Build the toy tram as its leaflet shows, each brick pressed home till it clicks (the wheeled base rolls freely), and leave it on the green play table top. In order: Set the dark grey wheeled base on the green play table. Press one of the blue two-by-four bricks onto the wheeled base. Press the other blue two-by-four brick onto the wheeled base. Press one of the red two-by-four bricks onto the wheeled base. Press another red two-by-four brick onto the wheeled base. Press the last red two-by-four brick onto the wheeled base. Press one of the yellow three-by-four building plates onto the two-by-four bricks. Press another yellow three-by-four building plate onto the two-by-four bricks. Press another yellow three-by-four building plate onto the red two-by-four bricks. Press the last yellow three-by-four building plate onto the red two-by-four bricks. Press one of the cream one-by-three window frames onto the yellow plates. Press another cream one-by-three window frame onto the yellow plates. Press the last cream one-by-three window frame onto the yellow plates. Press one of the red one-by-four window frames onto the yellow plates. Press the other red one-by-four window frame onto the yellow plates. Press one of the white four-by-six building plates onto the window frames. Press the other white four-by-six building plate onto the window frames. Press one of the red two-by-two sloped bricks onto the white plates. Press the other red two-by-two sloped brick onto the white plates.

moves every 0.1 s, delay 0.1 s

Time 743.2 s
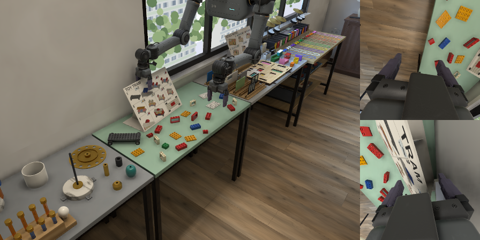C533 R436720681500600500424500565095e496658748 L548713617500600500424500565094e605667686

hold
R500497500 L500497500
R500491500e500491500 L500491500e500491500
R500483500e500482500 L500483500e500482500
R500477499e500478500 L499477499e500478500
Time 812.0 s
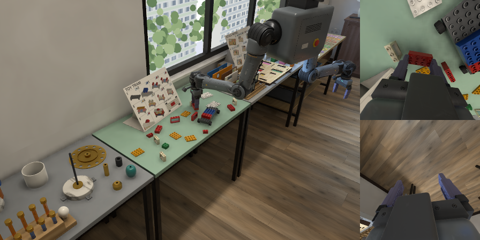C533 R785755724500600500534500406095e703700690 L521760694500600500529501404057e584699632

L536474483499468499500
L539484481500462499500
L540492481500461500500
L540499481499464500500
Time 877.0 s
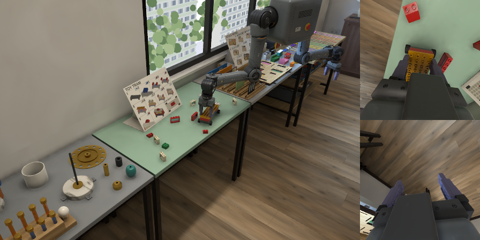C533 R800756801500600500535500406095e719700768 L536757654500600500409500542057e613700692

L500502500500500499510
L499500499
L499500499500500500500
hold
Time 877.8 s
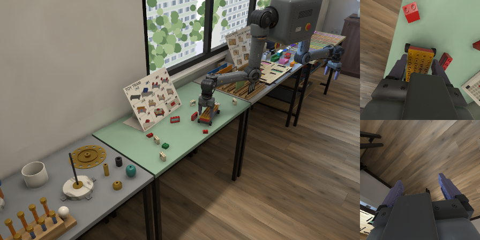C533 R801755802500600500535500406095e719700768 L536757653500600500409500542067e612700692

L497486509500507500500
L492488524500519500500
L488494538500531500500
L487500543500538500500
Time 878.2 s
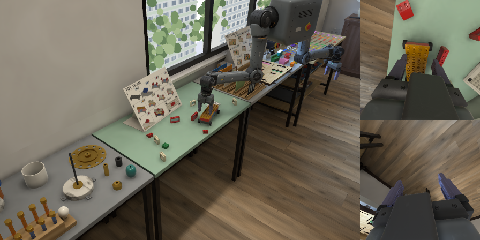C533 R801755801500600500535500406095e719700768 L534752658500600500417500555067e614700688

L488502541500540500500
L489503538501540500500
L489503536501541500500
L489503536501541501500
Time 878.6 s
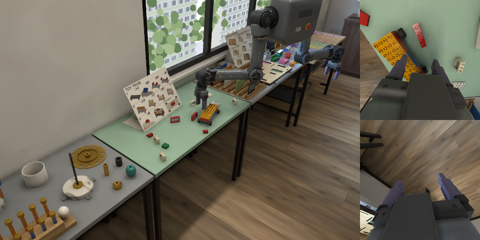C533 R801755802500600500535500406095e719700768 L529753677500600500463500593067e615700691

L489504535500540501500
L489505536500540500500
L488504537500540500500
L487505539501538500500
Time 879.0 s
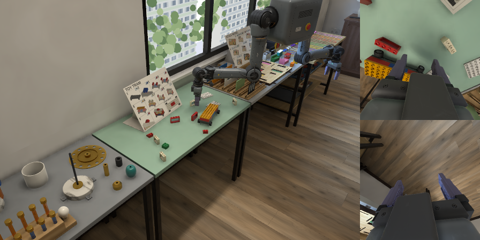C533 R801755802500600500535500406095e719700768 L524755693500600500525500597067e613700695

L488506540501535500500
L491504532500526500500
L494503520500515500500
L496501510501507500500
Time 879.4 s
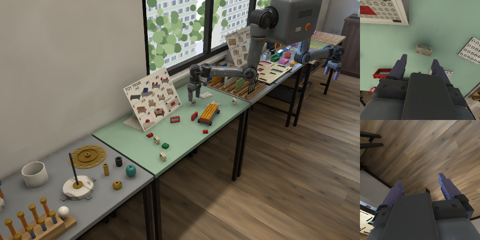C533 R801755802500600500535500406095e719700768 L519757709500600500570500572067e608700698

L499501504
hold
L500500500500500501500
hold
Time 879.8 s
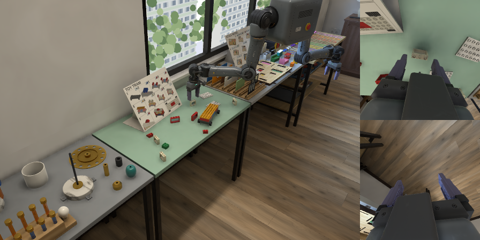C533 R801755802500600500535500406095e719700768 L518757712500600501574499567067e607700699

L500500500500500500500
L500502500
L499508500
L499515501500501500500
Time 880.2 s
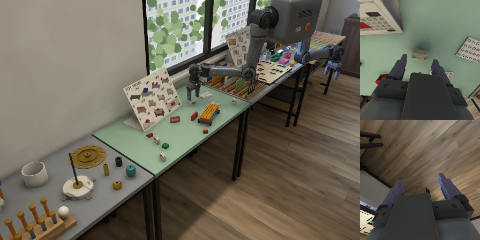C533 R801755802500600500535500406095e719700768 L518757712500600500574500567067e607700699

L499521501
L499522501500500500479
L500517500
L500511499
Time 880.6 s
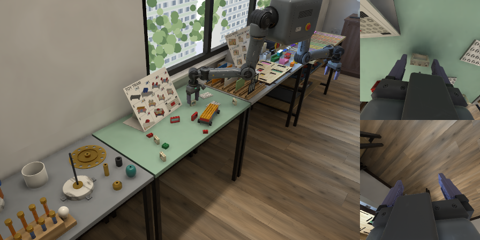C533 R801755802500600500535500406095e719700768 L517766712500600501575500566067e606700701

L500506500
hold
hold
L500500500500500500490
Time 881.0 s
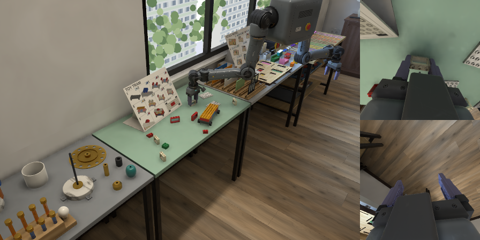C533 R801755802500600500535500406095e719700768 L517769712500600500575500567048e606700701

L500500500500500500490
L500500500500500500490
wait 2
L501491498
L502480494500499500500
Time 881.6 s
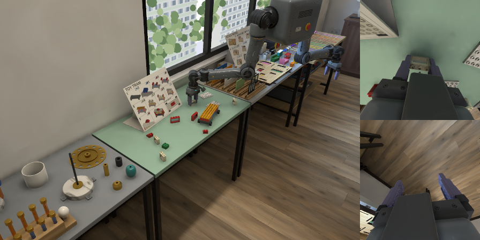C533 R801755802500600500535500406095e719700768 L517769712500600500575500567047e606700701

L507474480500496500500
L512473465500493500500
L516477455500490499500
L517481450500487499500
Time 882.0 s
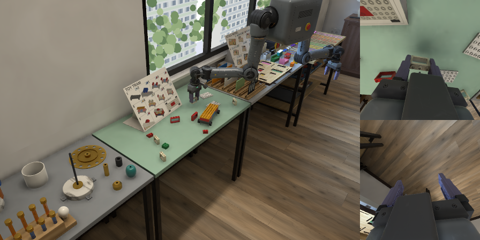C533 R801755802500600500535500406095e719700768 L520758703499600501571500571047e611700699

L517484448499486500500
L517486448499486500500e511500492
L517487449500486499500e507500493
L516489453500488499500
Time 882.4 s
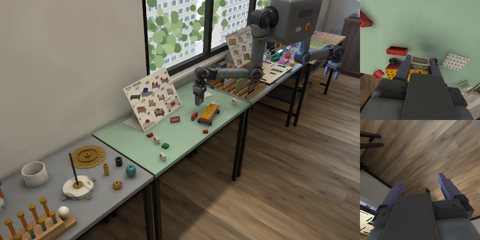C533 R801755802500600500535500406095e719700768 L528750681500600500555500584047e617700696

L512497464499492500500
L509505476499495500500
L504509488
L501509496
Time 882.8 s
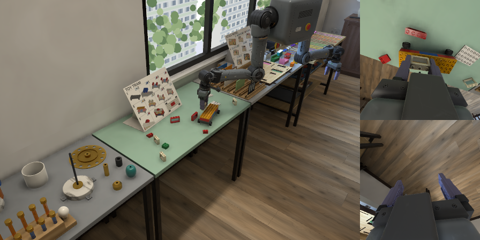C533 R801755802500600500535500406095e719700768 L534749665500600500543500591047e618700696

L499507500
L500505501
hold
L500501500
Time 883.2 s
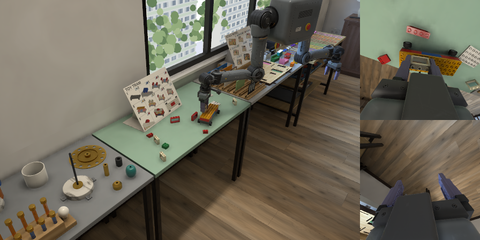C533 R801755802500600500535500406095e719700768 L534752664500600500542500591047e618700697

hold
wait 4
L499500499
L499501498
L499501498
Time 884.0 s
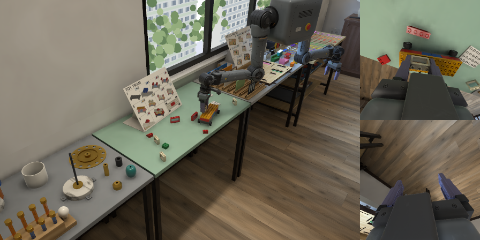C533 R801755802500600500535500406095e719700768 L534752663500600500542500591047e618700697

L500501498500499500500
L500501499
L500501499
L500502500
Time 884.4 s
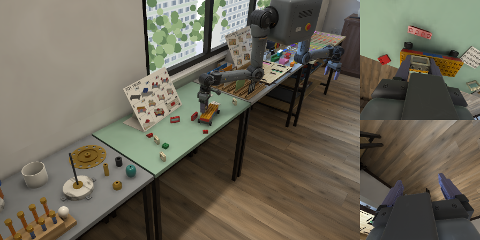C533 R801755802500600500535500406095e719700768 L534753663500600500541500591047e617700697

L500503500
L501503501
L501505501
L502507502
